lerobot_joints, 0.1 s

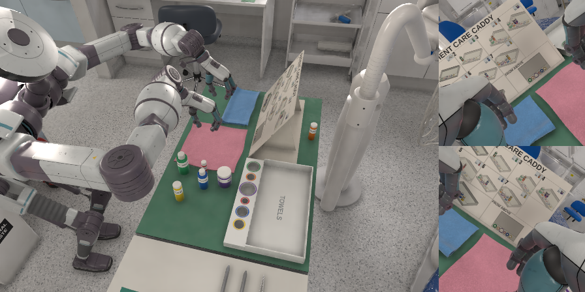R joints 134 21 -94 112 58 -93 100, 710 94 108, 4 0 -100, 99 -16 4, 38, tips 22 28 153, 30 87 155, 6 87 154. L joints 103 64 -57 113 67 -70 27, 761 290 109, 5 0 -100, -94 33 -5, 39, tips 21 -29 153, 30 -88 155, 6 -88 154. Torso joints 280. Base. Camera 838 -870 999, -6 69 -73, 100 4 -4
{"right_j1.pos": 134.2, "right_j2.pos": 21.0, "right_j3.pos": -93.9, "right_j4.pos": 112.2, "right_j5.pos": 58.0, "right_j6.pos": -93.1, "right_j7.pos": 100.3, "right_grip.pos": 32, "right_thumb_x.pos": 21.6, "right_thumb_y.pos": 28.3, "right_thumb_z.pos": 153.0, "right_index_x.pos": 30.0, "right_index_y.pos": 87.3, "right_index_z.pos": 155.0, "right_middle_x.pos": 5.7, "right_middle_y.pos": 87.0, "right_middle_z.pos": 154.5, "left_j1.pos": 103.0, "left_j2.pos": 64.1, "left_j3.pos": -56.6, "left_j4.pos": 113.3, "left_j5.pos": 66.8, "left_j6.pos": -69.9, "left_j7.pos": 27.2, "left_grip.pos": 32, "left_thumb_x.pos": 21.4, "left_thumb_y.pos": -28.6, "left_thumb_z.pos": 153.5, "left_index_x.pos": 29.8, "left_index_y.pos": -87.5, "left_index_z.pos": 154.7, "left_middle_x.pos": 5.7, "left_middle_y.pos": -87.6, "left_middle_z.pos": 154.3, "t1.pos": 280.1, "forward.pos": 0.0, "left.pos": 0.0, "turn_left.pos": 0.0}

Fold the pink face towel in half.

{"right_j1.pos": 135.1, "right_j2.pos": 25.9, "right_j3.pos": -92.9, "right_j4.pos": 120.7, "right_j5.pos": 60.0, "right_j6.pos": -96.1, "right_j7.pos": 102.6, "right_grip.pos": 32, "right_thumb_x.pos": 21.4, "right_thumb_y.pos": 28.0, "right_thumb_z.pos": 153.0, "right_index_x.pos": 30.0, "right_index_y.pos": 86.9, "right_index_z.pos": 154.6, "right_middle_x.pos": 5.8, "right_middle_y.pos": 86.6, "right_middle_z.pos": 154.4, "left_j1.pos": 103.2, "left_j2.pos": 64.5, "left_j3.pos": -56.4, "left_j4.pos": 120.9, "left_j5.pos": 66.0, "left_j6.pos": -73.0, "left_j7.pos": 34.4, "left_grip.pos": 33, "left_thumb_x.pos": 21.3, "left_thumb_y.pos": -28.7, "left_thumb_z.pos": 153.5, "left_index_x.pos": 29.8, "left_index_y.pos": -87.3, "left_index_z.pos": 154.7, "left_middle_x.pos": 5.7, "left_middle_y.pos": -87.2, "left_middle_z.pos": 154.7, "t1.pos": 280.4, "forward.pos": 0.2, "left.pos": 0.1, "turn_left.pos": 0.0}
